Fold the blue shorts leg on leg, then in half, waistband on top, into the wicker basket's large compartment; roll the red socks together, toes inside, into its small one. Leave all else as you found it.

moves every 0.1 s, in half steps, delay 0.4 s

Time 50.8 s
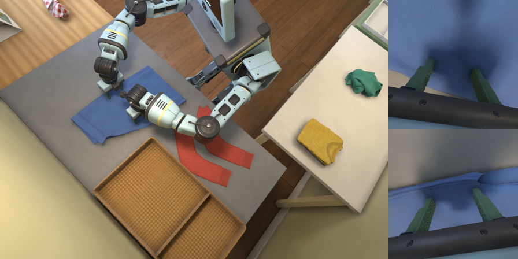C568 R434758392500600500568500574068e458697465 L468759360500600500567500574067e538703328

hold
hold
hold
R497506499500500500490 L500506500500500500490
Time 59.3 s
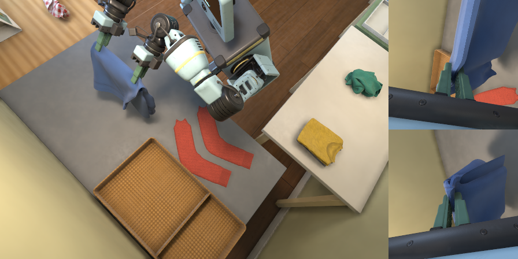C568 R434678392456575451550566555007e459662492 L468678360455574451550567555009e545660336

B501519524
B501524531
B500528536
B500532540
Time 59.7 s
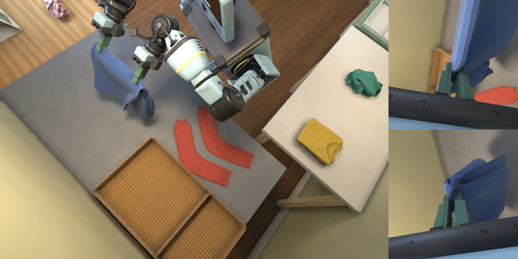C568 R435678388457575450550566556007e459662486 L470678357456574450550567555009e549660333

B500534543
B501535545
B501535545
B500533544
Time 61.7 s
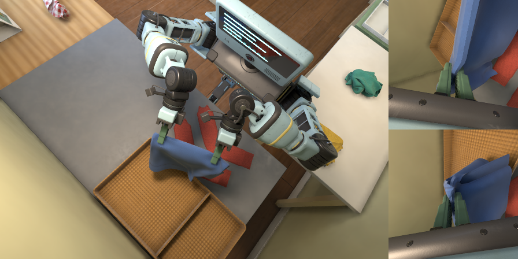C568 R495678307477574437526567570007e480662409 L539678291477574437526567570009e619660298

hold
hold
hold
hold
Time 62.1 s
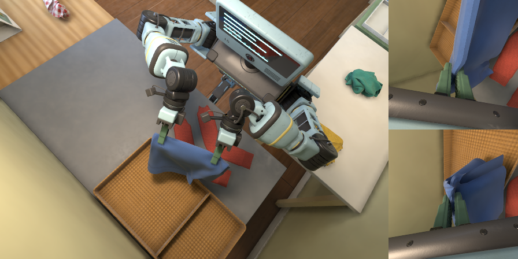C568 R495678307477574437526567570007e480662409 L539678290477574437526567570009e619660298

hold
hold
hold
hold
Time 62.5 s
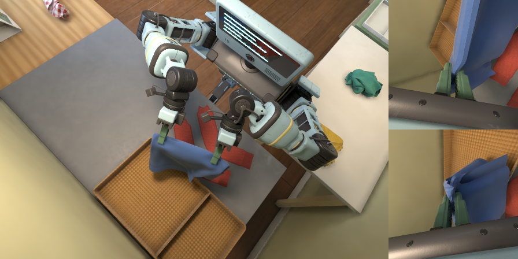C568 R495678307477574437526567570007e480662409 L539678291477574437526567570009e619660298

hold
hold
hold
hold
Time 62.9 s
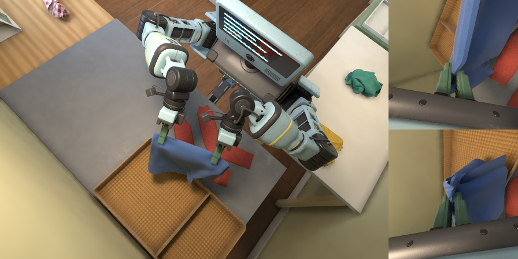C568 R495678307477574437526567570007e480662409 L538678291477574437526567570009e619660298

hold
hold
hold
hold
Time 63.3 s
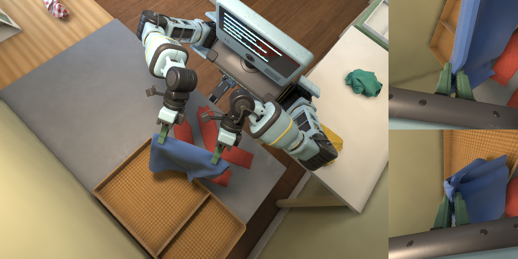C568 R495678307477574437526567570007e480662409 L538678291477574437526567570009e619660298

hold
hold
hold
hold
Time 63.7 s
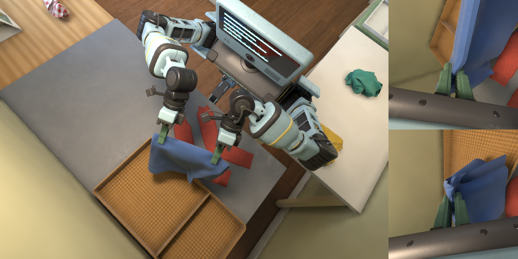C568 R495678307477574437526567570007e480662409 L538678291477574437526567570009e619660298

hold
hold
R484496490495504503500 L483496484495504503500
R468494481491508505500 L463494467491508505500
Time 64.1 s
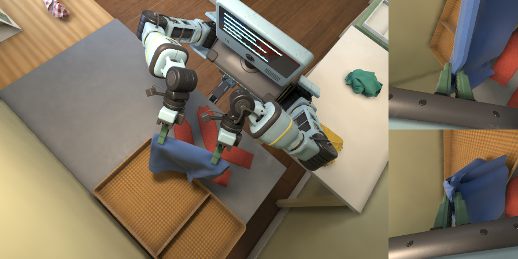C568 R495678307477574437526567570007e480662409 L538678291477574437526567570009e619660298

R461496477489510505500 L454496458489510505500
R461498477488512506500 L454496458488512506500
R463496476488512508500 L455496460488512506500
R463496476490510507500 L456494462488512508500
R463498476489510505500 L455496460490510507500e487508500
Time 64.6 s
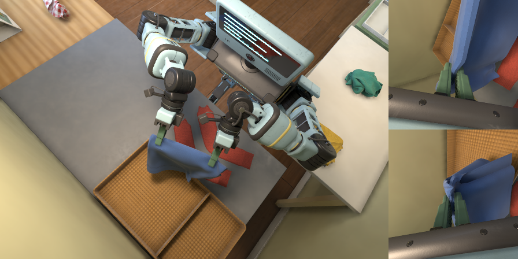C568 R491677304474571435527570566007e480663408 L534678286473571435527570566009e617661298

R463498476488510506500 L454498458489510505500e487506502
R463498476488510508500 L455498460488512506500
R463498476488512508500 L456498462488512506500
R464498473488512506500 L455498460488510506500
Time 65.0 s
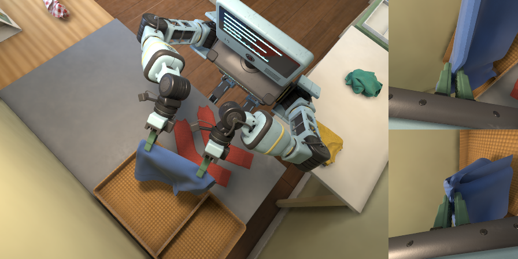C568 R483677298465565432529576558007e481664406 L524677277465564432529576558009e614664297

R462500474488510506500 L452498459488510508500
R462504474488510508500 L452502459487510509500
R461504472488510511500 L451506460487510509500
R461508472488508511500 L450510458488510511500
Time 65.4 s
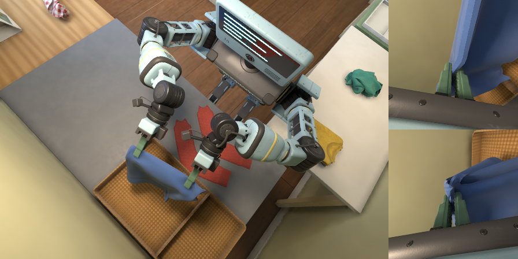C568 R475677293456557430530582549007e482666403 L514677268457557430530582549008e611667297

R461516472488508511500 L450514458486510512500e482522500
R463518472486510512500 L450518458486510512500
R463520472486510512500 L452520459486510512500
R466522472488510511500 L457522464488512511500
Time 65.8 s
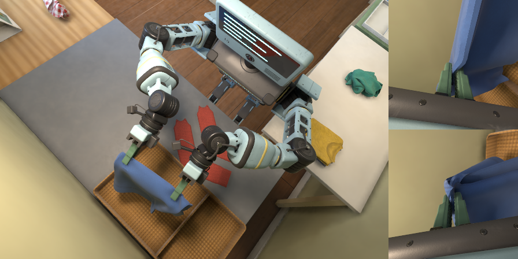C568 R466678286448548429528588539007e483669399 L504678259449548429528588539008e606672297

R470522472488508511500 L463520467488510511500
R474520475488504508500 L469520471488506508500
R477520476492502506500 L473522473492502506500
R478520478494502505500 L474522475494500505500
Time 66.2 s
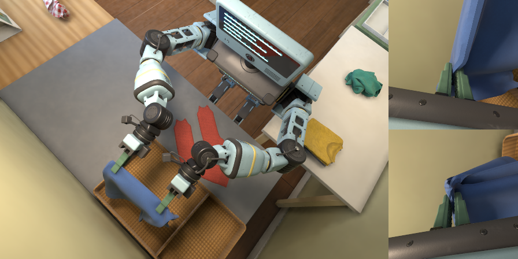C568 R458682280440537429523593528007e485674394 L494682249441537428523593529008e601678297

R480524479496500504500 L477524476494500505500
R481524480494500505500 L480524479494500505500
R483526480494500505500 L482524482494500505500
R484526481494500505500 L485524483494500505500
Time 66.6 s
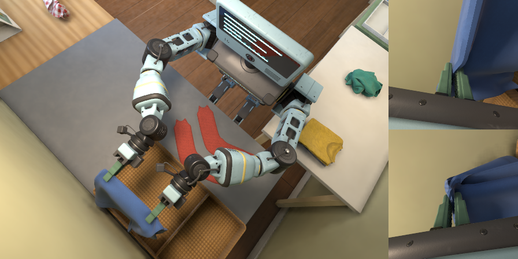C568 R453687274436528428519596521007e487679389 L487687243437529428519596522008e596683298

R486526485496500504500 L489526488496502504500
R492516493497500504500 L495516494497500504500
hold
hold
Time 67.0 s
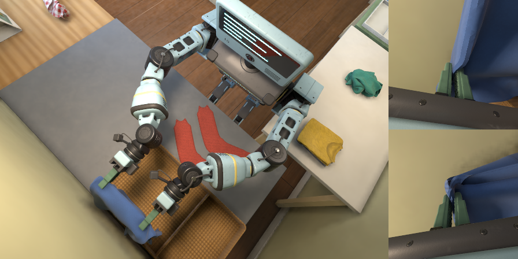C568 R448693269435524428516597517007e489685386 L483693238436523427516597517008e591688300

hold
hold
hold
L502498499
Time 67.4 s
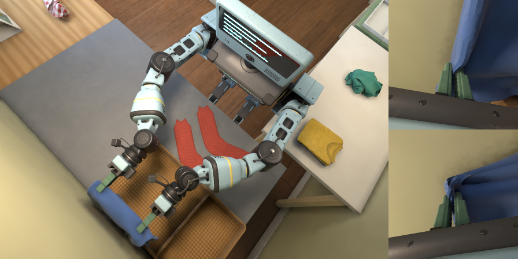C568 R447696268435521427514598516007e490687385 L482696237435521427514598516007e590690301

L502496499
hold
hold
hold
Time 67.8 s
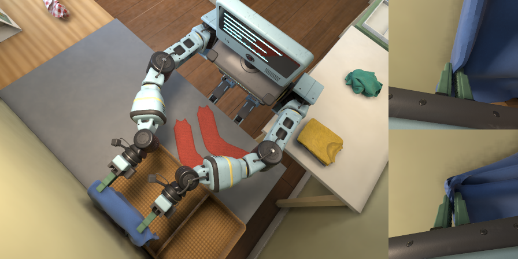C568 R447696268435521427514598516007e490687385 L482696237435521427514598516008e591690300

hold
hold
hold
hold
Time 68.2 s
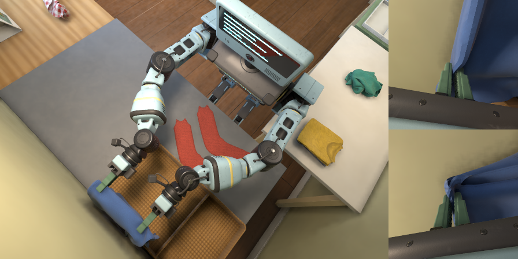C568 R447695268435521427514598516007e490687385 L482695237435521427514598516008e591690300

hold
hold
hold
hold
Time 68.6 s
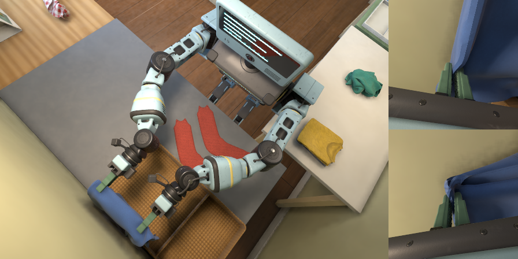C568 R447695268435521427514598516007e490687385 L482695237435521427514598516008e591690300

hold
hold
hold
hold
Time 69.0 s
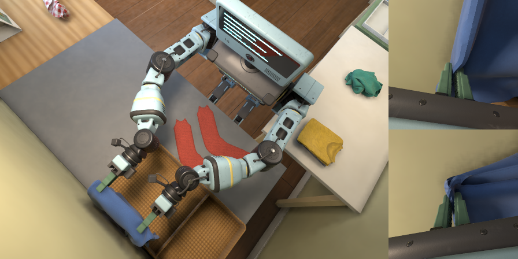C568 R447695268435521427514598516007e490687385 L482695237435521427514598516008e591690300

R500518500502500499500 L502518499502500499500
R501536502504500498500 L503534501503500496500
R502542504503500496500 L504540503503500496500e504508494
R503536505504500496500 L504536504504500496500
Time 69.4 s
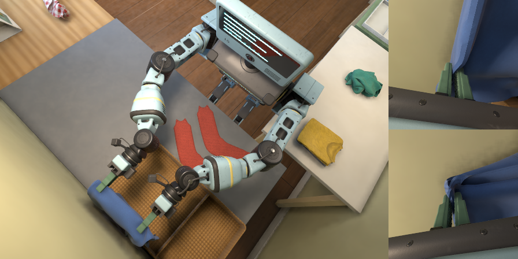C568 R447695268435521427514598516007e490687385 L482695237435521427514598516008e591690300

R505530506504500496500 L505532506504500496500
R508528507504500496500e495500503 L508530507504500496500
R510526511508500494500 L512526510508500494500
R515520517510500493500 L515520517509500491500
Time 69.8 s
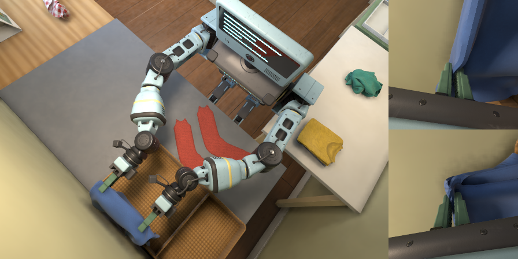C568 R448703268436525428517597519007e488690385 L483703237436525428517597519008e592692299

R522516525511500490500 L523516524511500490500
R524514530511502490500 L528514528511500490500
R526516529511500490500 L528514528511500490500
R526518529512500489500 L528518528512500489500
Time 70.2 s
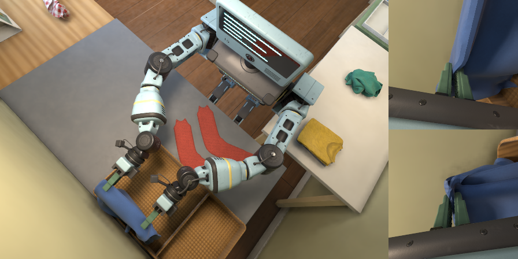C568 R450709271437532429521595524007e486689387 L485709240437532429521595524007e594693298

R523518527512500489500 L524520526512500489500
R522518522511500490500 L522520522511500490500
R520522521511502490500 L520520521510500488500e513490495
R518524522511502490500 L520522521510500488500e507490496
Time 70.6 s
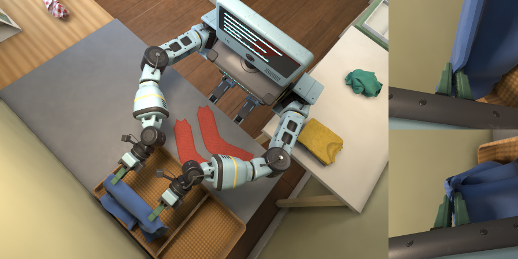C568 R456713278440543432528590532007e483687392 L491712246440543432528591532007e600691294

R518524522511500490500 L520522521511500490500
R519524520511500490500 L521526519512500489500
R519528520512500489500 L519528520512500489500
R516528519512500489500 L518526518511500490500
